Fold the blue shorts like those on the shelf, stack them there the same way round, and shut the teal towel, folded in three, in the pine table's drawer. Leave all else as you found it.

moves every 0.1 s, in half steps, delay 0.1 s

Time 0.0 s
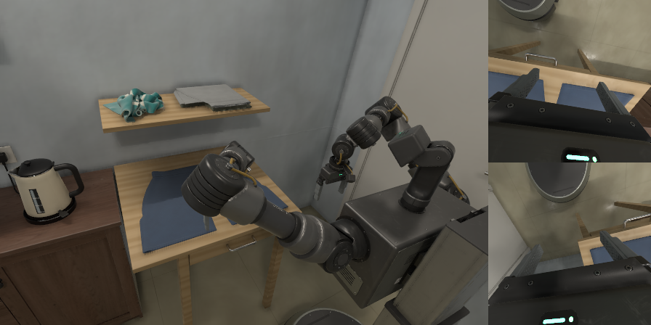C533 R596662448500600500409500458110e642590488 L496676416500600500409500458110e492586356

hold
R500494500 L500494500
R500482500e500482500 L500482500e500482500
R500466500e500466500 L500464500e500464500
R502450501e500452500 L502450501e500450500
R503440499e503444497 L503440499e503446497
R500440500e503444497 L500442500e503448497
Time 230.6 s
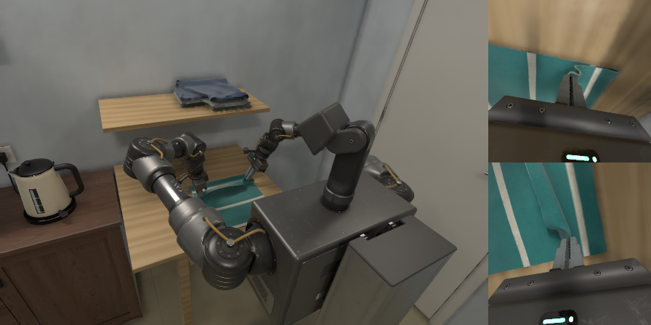C533 R518695513461592494455487588005e601615492 L467696476510598519455488588003e439608409

R496514507 L497514503
R496514507 L497514503
R496514505498500499511 L499514502498500499515
R499510504 L499510502498500499513
hold
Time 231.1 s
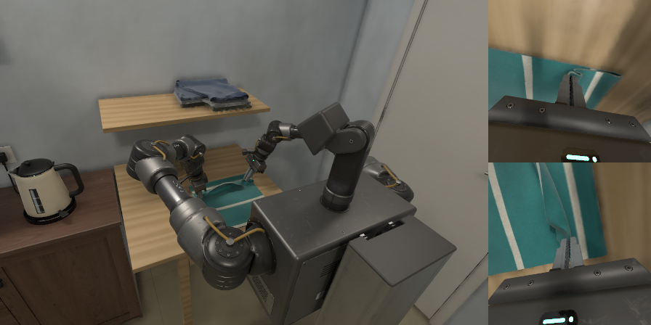C533 R517699514462592491454489588005e597617492 L466699477510598517455489588003e440610411

hold
R501498498500500500514 L503500499500500500514
hold
L500500500
hold
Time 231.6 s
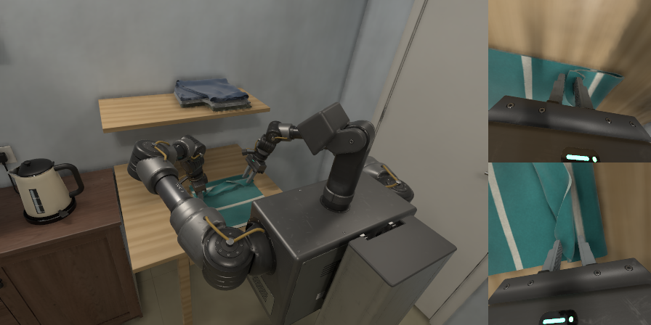C533 R517699514462592491454490588031e597617492 L466700477511598517454490588031e440610411

R500500500500500500510 L500500500500500500510
hold
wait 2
L500498500
R500494500 L500492500
R500484500 L498482499
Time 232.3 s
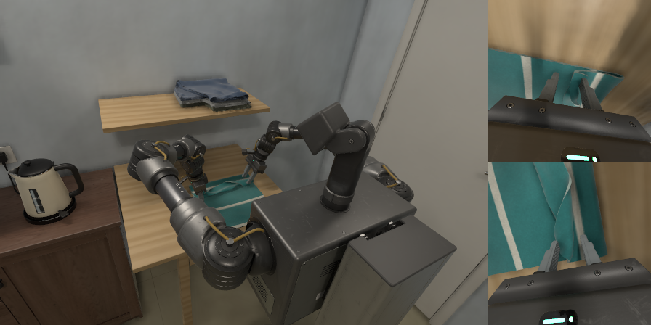C533 R517699514462592491454490588041e597617492 L466700477511598517454490588041e440610411

R503474499502500501500 L499472497502500501500
R503466497 L497464497
R506462494504500501500 L499458497504500501500
R507460492504500501500 L499456497504500501500
R509462490504500501500 L502458494504500501500
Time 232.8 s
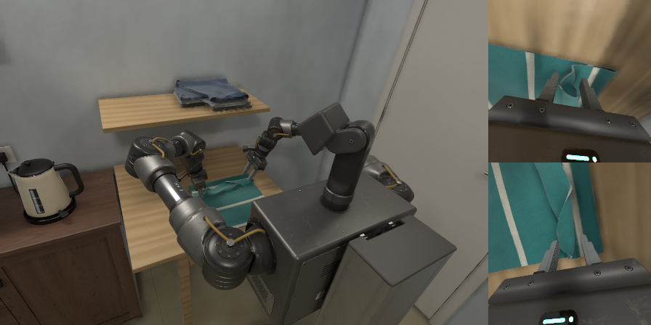C533 R518692513461592493454488588041e601612492 L466692477510598519455488588041e439605408

R510462486504500501500 L502460492503500503500
R515464473505500504500 L507464483505500504500
R521464460507500504500e550474501 L512466474507500504500e482470476
R529468442507500504500e559476499 L519466460510500503500e475470467
R532468430507500504500 L524468449508500502500
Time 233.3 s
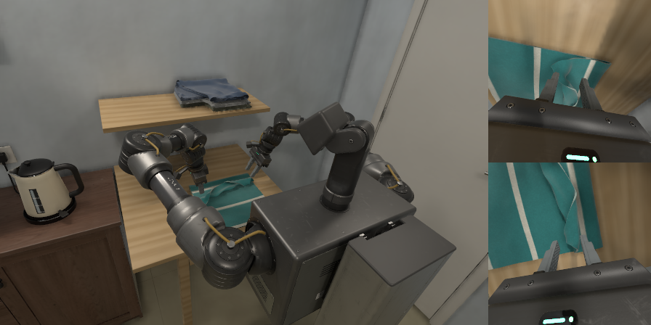C533 R522683508459591497455483587041e610607493 L467683473507597523455483588041e435599404

R536474423507500504500 L526472443508500502500
R536476425508500502500 L525478445505500504500
R530482436 L522484455505502504500
R523488453502500501500 L517490465
R513496473 L508494480502500501500
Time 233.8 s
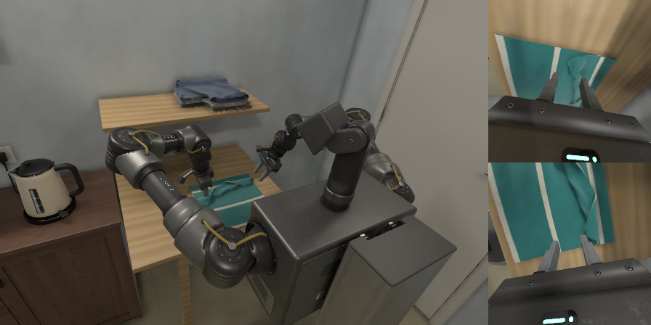C533 R530678491457590502455476586041e621604492 L474678461504596529456476587041e431595397

hold
hold
hold
hold
R499500504499498502496 L507500517501500498460
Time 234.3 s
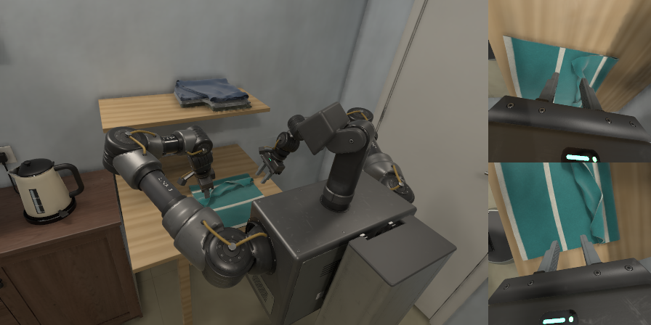C533 R531677489456590502455476586041e622604492 L474677460504596529456476586041e431595397

R500500508 L513502540
R501504517497498503500 L522504565501502496500
R504506522495498503500 L528506584504502495500
R502508526492496504500 L531508595506502495500e550516553
R502506528492496504500 L531512602506502495500e556518555
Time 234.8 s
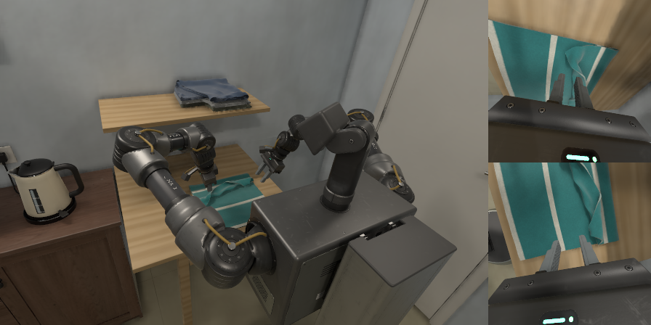C533 R531678492455589499455478586037e624606493 L478678472507595530456476586005e438597406

R500506527492496506500 L530516599506502494500e559520554
R502506528492496506500 L530520593506502494500
R500506527492494506500 L526522584508502494500
R501506525492494506500 L523524574506502494500
R499506523492496504500 L518524564506502494500
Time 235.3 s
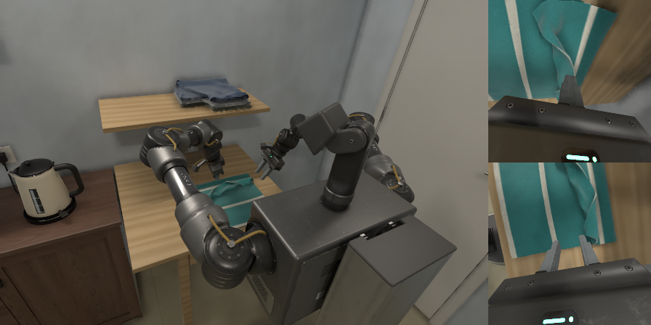C533 R531679499451587491452482586037e625609493 L484682495512593534456474586000e451604418

R499504523492496504500 L514526555506502494500
R497504522494496505500 L511530545504500495500
R500506521494496506500 L509536538
R498506518492496506500 L509542532498500499500
R500506519492496506500 L509546530496500499500
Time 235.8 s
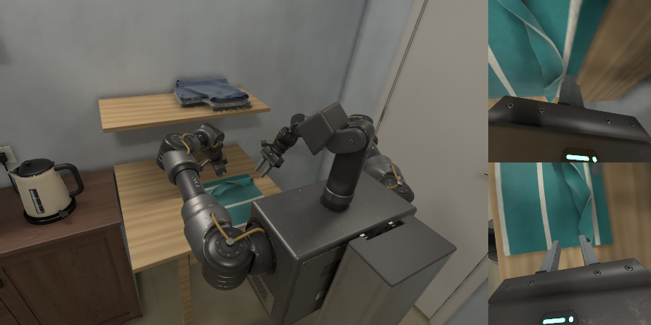C533 R531681504448584484449485585037e625612493 L487690507517592536456474586000e460612424

R497504516492496504500 L507548523496500499500
R498504514492496504500 L503546518496500499500
R496504511492496504500 L501540509
R497504510494496505500 L501528504498500499500
R498504508495496503500 L503516497499498497500
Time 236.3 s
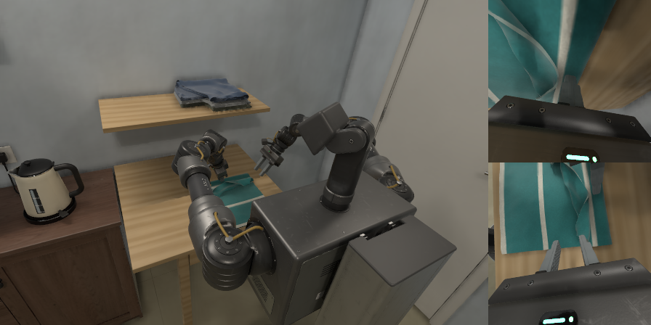C533 R530682508446581477447489584037e623614494 L488700511518593533456477587000e468620428

R496502507496496501500 L504506493497498497500
R495504509 L504500487495500496500
R494504506498498499500 L506500481492500498500
R496504507497498501500 L510500476490500497500
R496502507497498501500 L513500473489500495500
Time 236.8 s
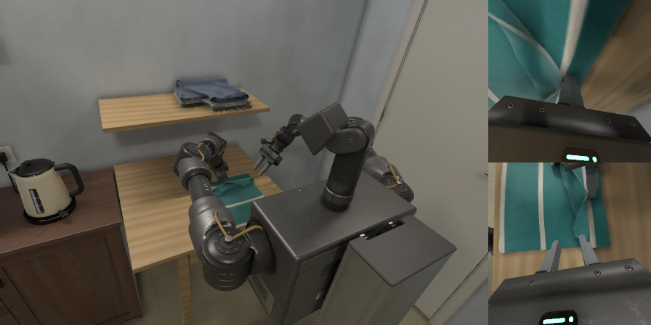C533 R529683510447580473445491583037e619614494 L489702509520594529455482587000e467620428

R498502508498498499500 L513500471489500495500
R496502507498498499500 L513500471489500495500
R494502506498498499500 L514500469489500495500
R496504505496498501500 L512498468487500494500
R496504505 L513498466487500494500
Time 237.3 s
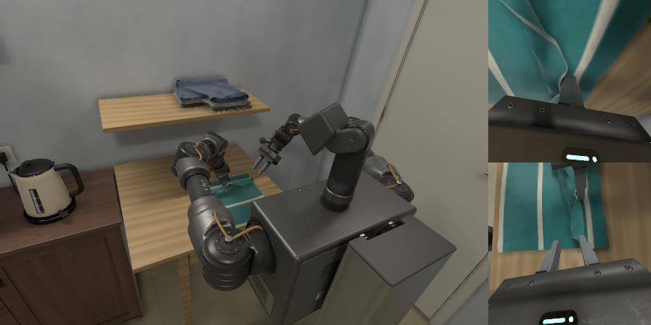C533 R528684511447579471443493582037e616614494 L493702502524595521454492589000e466619427

R496504505498496499500 L514500467489500495500
R494502505498496499500 L515500465491500495500
R492502504 L516500463491500495500e483488493
R493502502496498499500 L514500460490502497500e483490495
R495502503 L517500459490502497500
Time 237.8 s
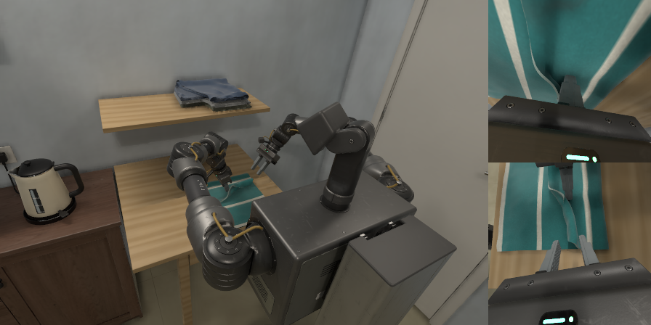C533 R527684513448579468441494581037e611614494 L496702494528595513454501589000e462617426

R495504503496498501500 L520502456491500495500
R492502504497498501500 L518500455493500496500
R491504501 L519498453493500496500
R492502500498498499500 L519498453492500498500
R494502498496498499500 L518498455492500498500
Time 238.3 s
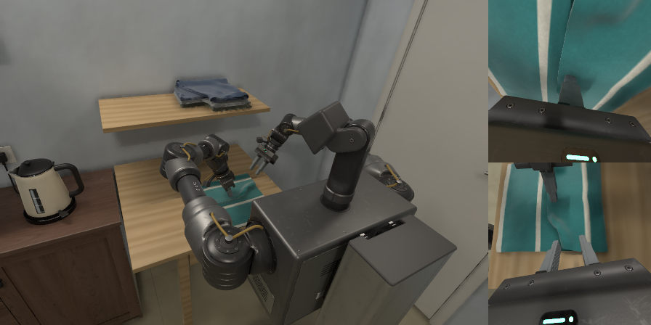C533 R525685513448578465440496580037e608615493 L501702484531595507454508589000e456618423

R494502500496496499500 L517500459493500496500
R492502500 L513500464493500496500
R490502499497498501500 L511498466493500496500
R490500497497498501500 L509488469
R492502498 L506480475
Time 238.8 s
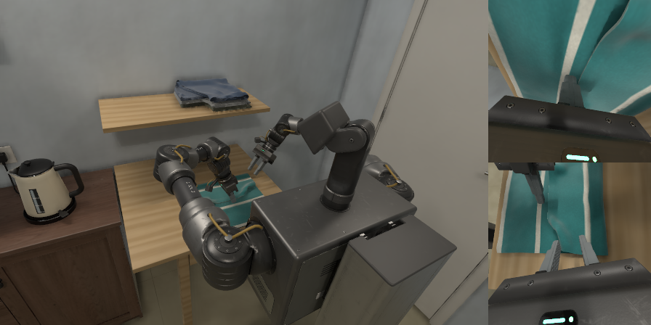C533 R523686513449577462438499579037e603615493 L505701475534594502455514588000e452619421

R495500496498498499500 L503478482
R497500497 L500482487
L500488494
R498500499
L501500498
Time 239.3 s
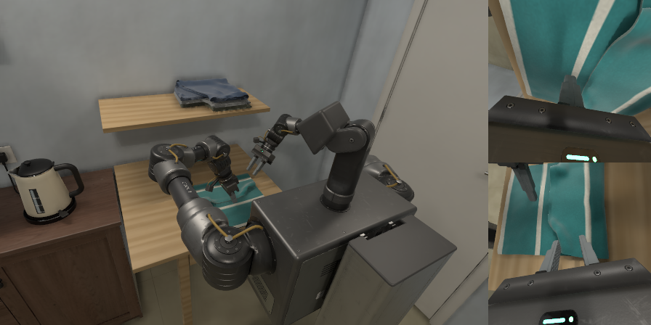C533 R522686512450577460438500578037e602615493 L505697471534594502455514588000e450617419

hold
hold
hold
R501502498500500500508 L497494497503500503530e495488496
R501504496 L492490493509500505500e483486488
R502506494502500501500 L487482488515500507500e470484480
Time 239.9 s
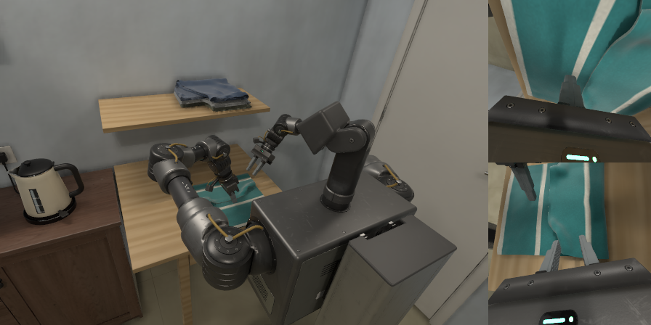C533 R522686512450577460438500578044e602616493 L505697471532595504455512588000e449616418

R500506494 L482480484517500507500e464480474
R500510492504500501500 L478476483520500508500e465480472
R500514492 L476478482524500512500e463480470
R500510492504500499500 L476476484526500512500
R500512492 L476478484526500512500
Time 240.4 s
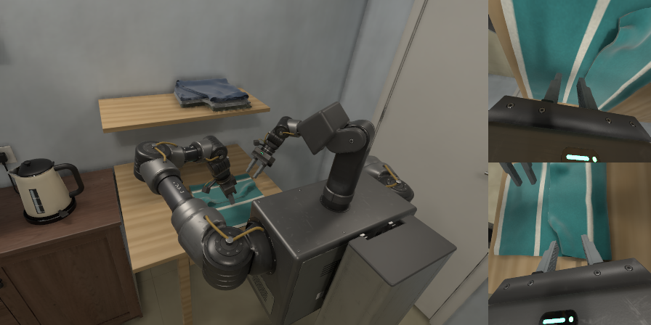C533 R523689510450577462437498578045e604617493 L500692467524595521454492589030e440611411

R500512492 L477480487524500512500
R500514494502500501500 L477484487524500512500
R500514494504500501500 L478488489526500512500
R501514496 L478492489526500512520
R500514494502500501500 L480496490526502512500
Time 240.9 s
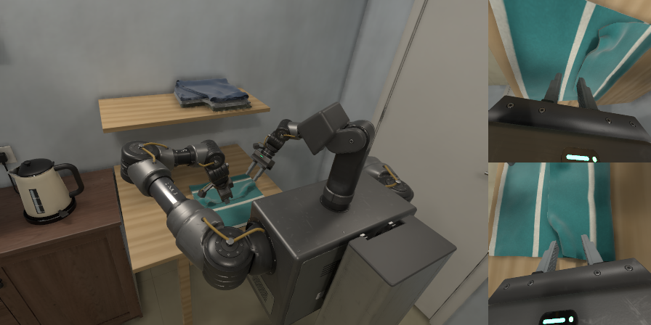C533 R523692509449578464437496578045e606619493 L495688464514591540456470585030e434609405

R499514496502500501500 L480498490526500512500
R499514497 L481500494526500512500
R499514497 L480500496524500512500
R499516497 L480502498524500512500
R499516497 L479504500526500512500
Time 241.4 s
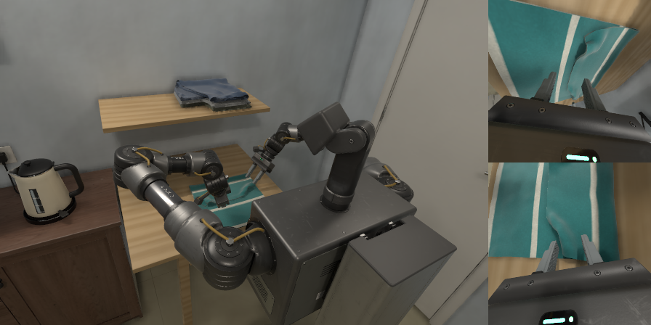C533 R522696508449578464437495578045e607621494 L490688462506582557461449577050e431611402

R499514497 L481506500526500512500
R499514497 L480508502526500512500e491522495
R499514497 L482508505526500512500e489528495
R501514498 L481510507526500512500
R500514500 L483510507522500511500
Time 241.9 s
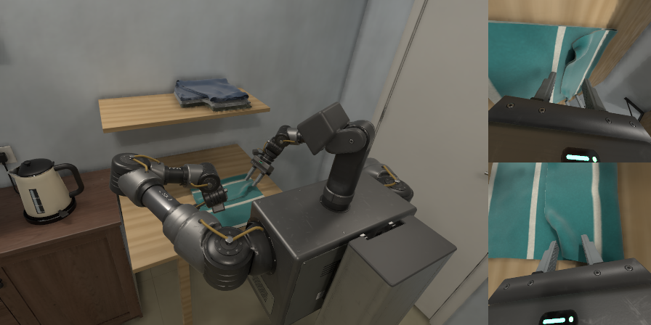C533 R522699508449578464437495578045e606623493 L485690463498568573467431564050e429618400

R500514500 L483512507520500510500
R498510499 L489510507517500507500
R500506500 L492508506513500506500
L495504503
R501502498 L497502501504500501500
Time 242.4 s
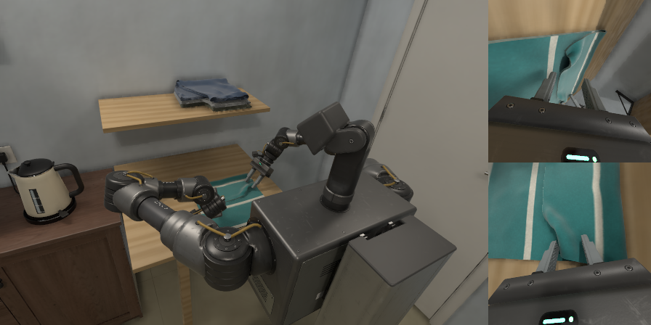C533 R522701508449578464437495578045e605625493 L482692464493559580472422555050e425629395

hold
R500500500500500500490
R500498500500500500492
hold
hold
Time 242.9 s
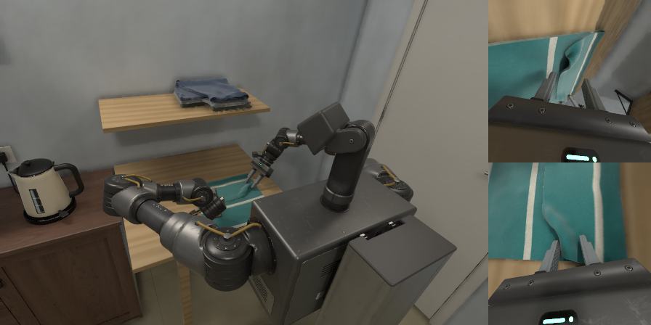C533 R522701507449578464437495578035e606625493 L482692464493559581472421555050e424630394

R500500500
R500500500502500501490
R500500500500500500490
R500500500500500500490
hold
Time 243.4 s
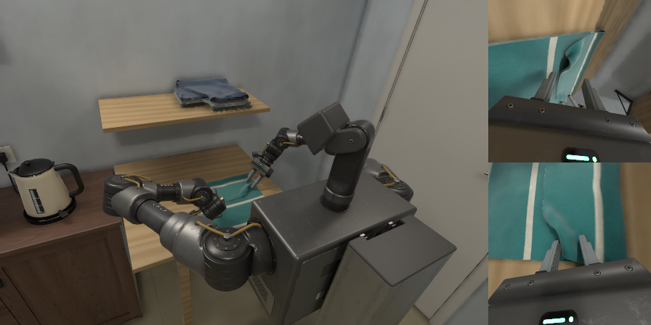C533 R522701508449578464437495578026e606625493 L482692464493559581472421555050e424630394

hold
hold
R500500500500500500493
hold
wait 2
R501500498500500500492
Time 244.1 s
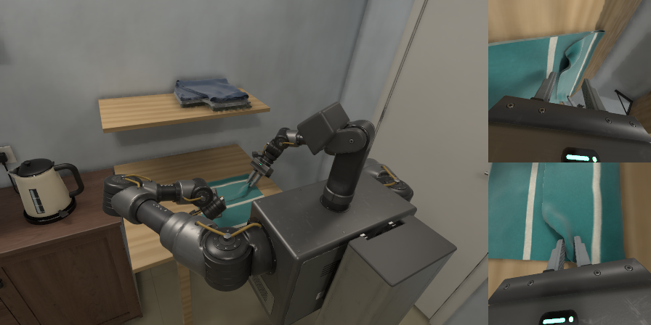C533 R522701508449578464437495578020e605625493 L482692464493559581472421555050e424630394

hold
hold
hold
R500500500500500500495
hold
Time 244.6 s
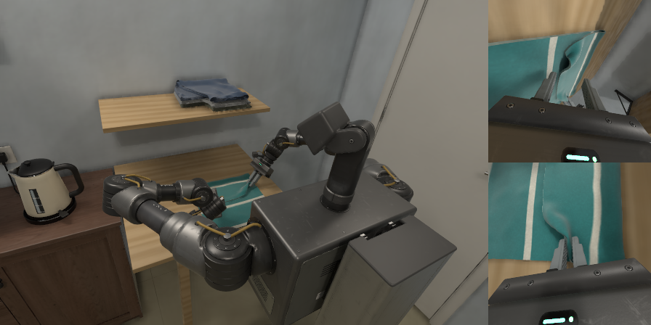C533 R522701507449578464437495578007e606625493 L482692464493559581472421555050e424630394

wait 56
R501490503501500498500
R501482504499500497500
R499476504
R499478504497500497500
R499478504
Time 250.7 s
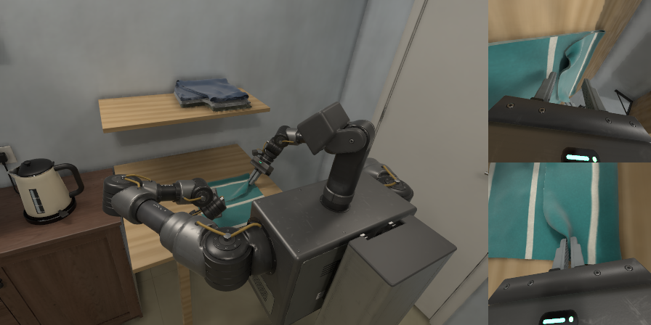C533 R522698508450579464437496578007e605622493 L482692464493559581472421555050e424630394

R501478504497502497500
R499478504
R499476504
R499476504498500499500
R501478504497500497500
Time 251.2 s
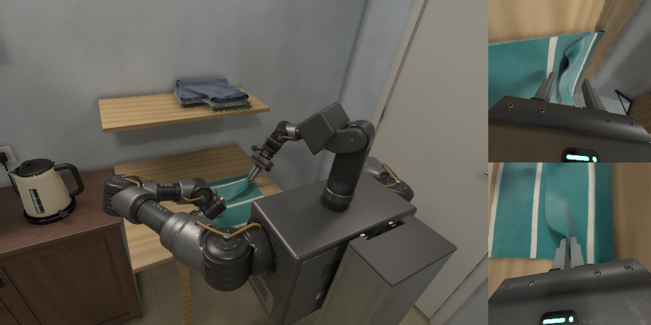C533 R522693509451579463438498578007e603619493 L482692464493559581472421555050e424630394

R499486502
hold
hold
R502500501
hold
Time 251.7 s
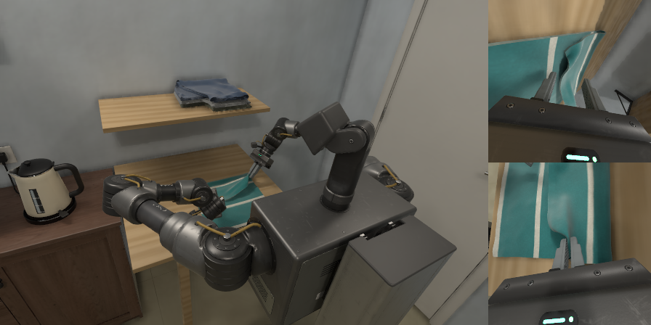C533 R522691510452579462438500578007e602617493 L482692464493559581472421555050e424630394

hold
R501502498498500499500
R504506495496502499500
R504512493493506496500
R504514493490510493500
R502514494488510492500
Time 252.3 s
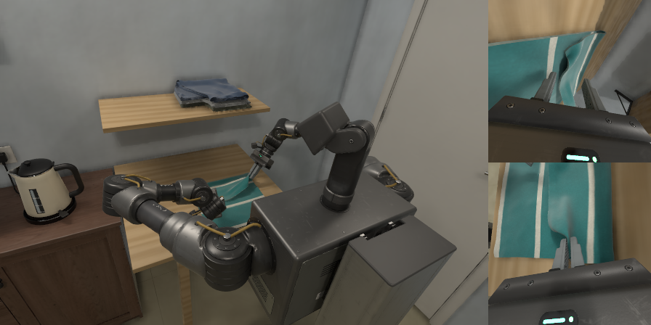C533 R522692509453579461440504580007e602619493 L482692464493559581472421555050e424630394

R501514496488510492500
R500514500489510495500
R499512504493508496500
R496510511496508499500
R493510515498506499500
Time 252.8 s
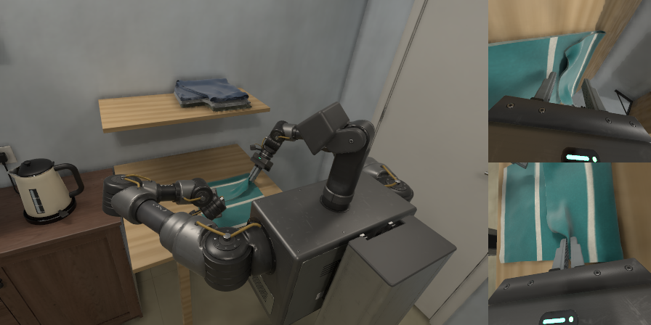C533 R522695509454578458447513584007e598621492 L482692464493559581472421555050e424630394

R490510520500506500500
R489508522500506500500
R489508522
R490510518502504501500
R490510518504502501500
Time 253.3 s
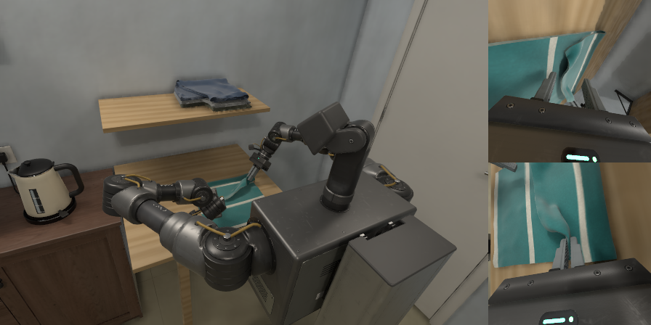C533 R520698513452578460450514586007e593623491 L482692464493559581472421555050e424630394

R492510519504502501500
R493510517504502501500
R493510515504502501500
R495508511
R495506509
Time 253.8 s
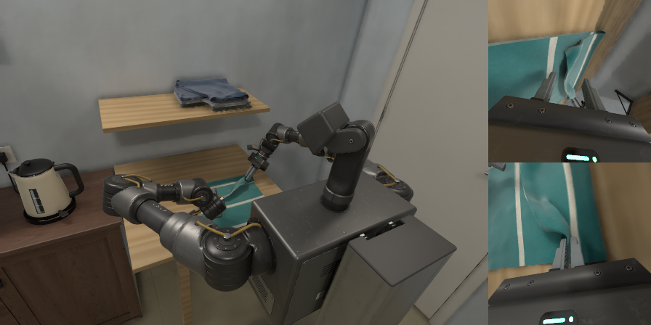C533 R518700517450578463452511587007e589625490 L482692464493559581472421555050e424630394

hold
hold
hold
hold
hold
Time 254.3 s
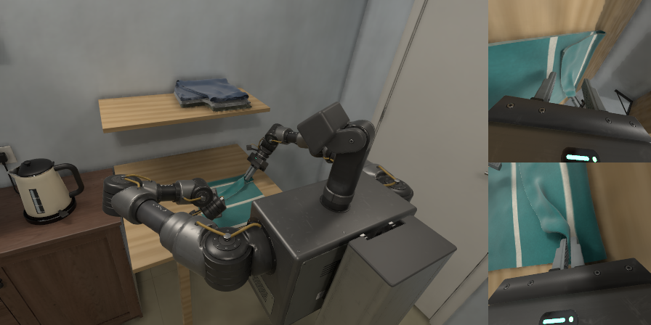C533 R517701518450578463452511587007e588626489 L482692464493559581472421555050e424630394

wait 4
R503500499502498501500
R504500495504494501500
R505500491506490502500
R505502489506486502500
R509502486508482502500
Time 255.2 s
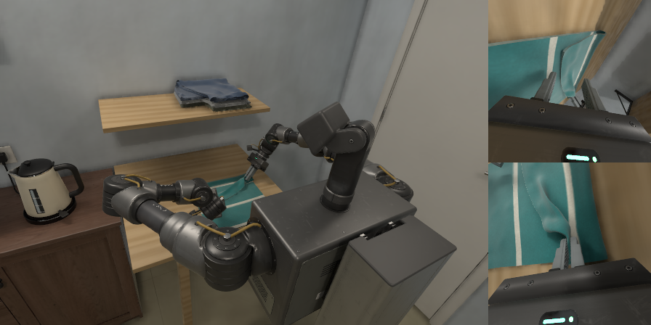C533 R518700517451579463448508585007e590625490 L482692464493559581472421555050e424630394

R509502484508480502500
R509502484508478502500
R509502484508478502500
R507500483510478503500
R510500482510480503500
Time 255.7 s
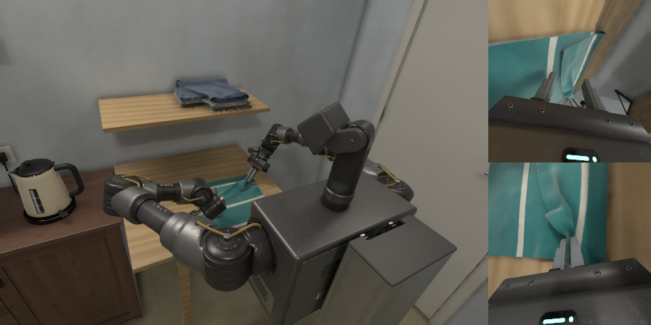C533 R520701514456580460434502575006e591622490 L482692464493559581472421555050e424630394

R510500482508480502500
R512502483508480502500
R509502484508478502500
R509502484508478500500
R507500483508480500500
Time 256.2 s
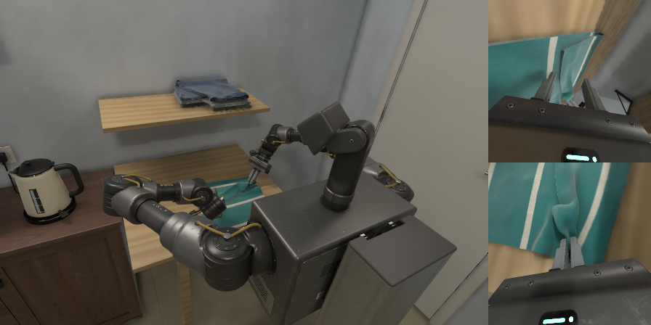C533 R523701510461582458422495563006e592619491 L482692464493559581472421555050e424630394

R507500485508482502500
R505500489506486502500
R504502493504490501500
R504502495
hold
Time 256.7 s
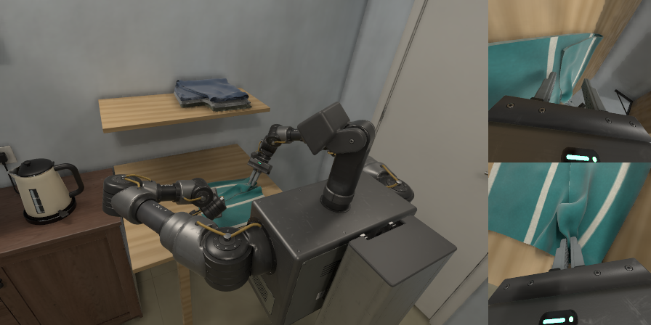C533 R524701507465584458416491553006e593617491 L482692464493559581472421555050e424630394

hold
R500500500
hold
hold
R499500504498504499500
R496500507498508499500
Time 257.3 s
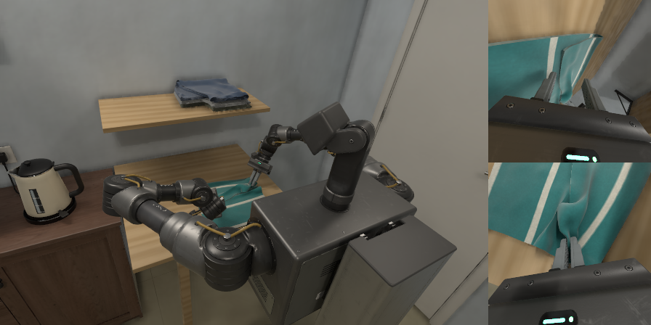C533 R524701507465583458416491553006e593617491 L482692464493559581472421555050e424630394

R495502511496512499500
R492502512494516498500
R491500514492520498500
R489500515492520500500
R490500518494520500500
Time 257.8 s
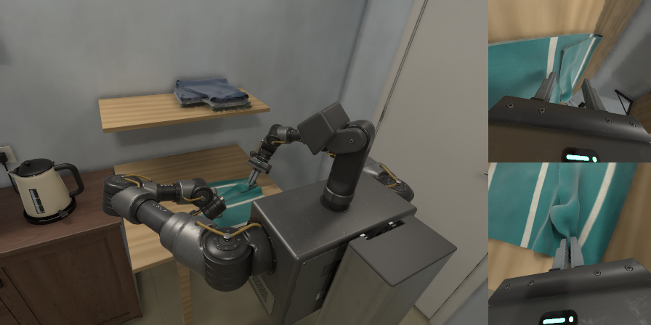C533 R522701510460582459424495564007e592620491 L482692464493559581472421555050e424630394

R491502516494520498500
R490500518494522498500
R491500516492522498500
R490500518492522498500
R491502516492522498500
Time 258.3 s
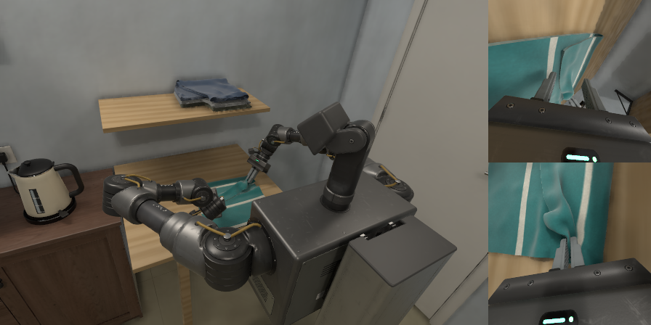C533 R520701514455580461436501577007e592622491 L482692464493559581472421555050e424630394

R489502515494520498500
R491500516494520500500
R491500516494518500500
R494502513494516498500
R493502508496512499500
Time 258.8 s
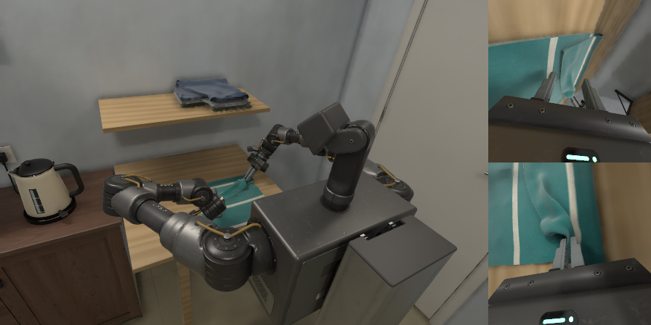C533 R518701517450579464448506585007e591625490 L482692464493559581472421555050e424630394

R496500507498508499500
hold
R499500502500502500500
hold
hold
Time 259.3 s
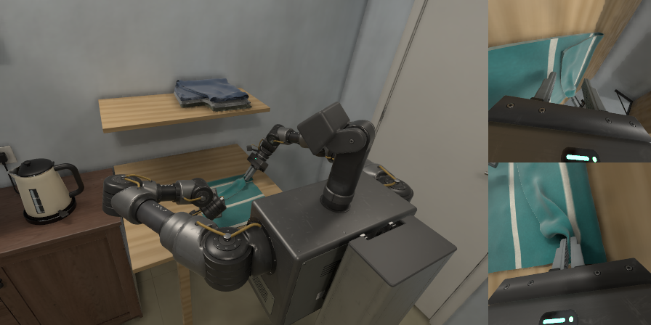C533 R517701518449579465452507587007e591625490 L482692464493559581472421555050e424630394

R500494500 L506500502
R500488500502498501500 L511500505
R502478501503494503500 L518500510501502498500
R504474499503492503500 L523502513
R503468497503492503500 L529502515501502498500
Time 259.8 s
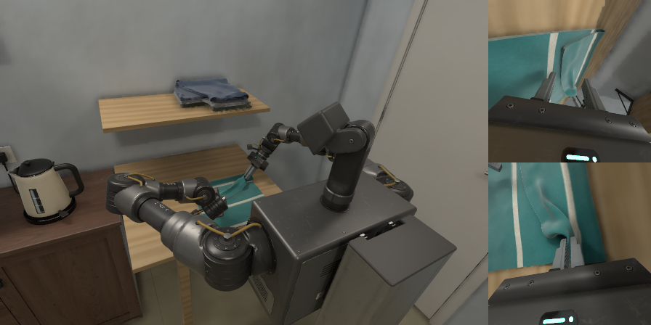C533 R518698518449578465449505586007e592623491 L485692466494559581472421555050e426630396

R502466494505492504500 L532502518503504499500
R506470495505492506500 L532502518
R508478494505492506500 L532502518501504498500
R506484494503490505500 L534500519
R506490494503488503500 L534502519501502496500e524502524
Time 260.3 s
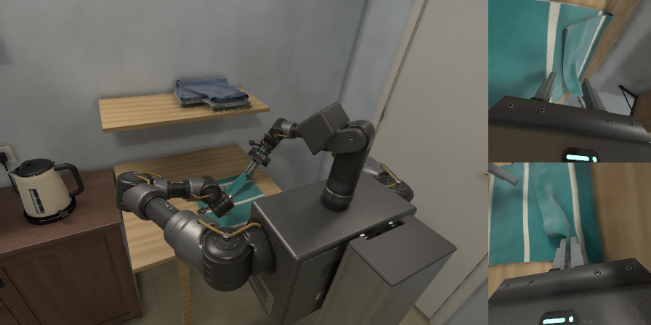C533 R519692517448578464443500582007e596619492 L493693471497558581472421555050e431632402

R507494492503486503500 L534502519
R507496490503484503500 L530502518501504498500
R510496488503484505500 L535502517501504498500
R510496488501484504500 L533504516501504498500
R510496488501486503500 L535502517
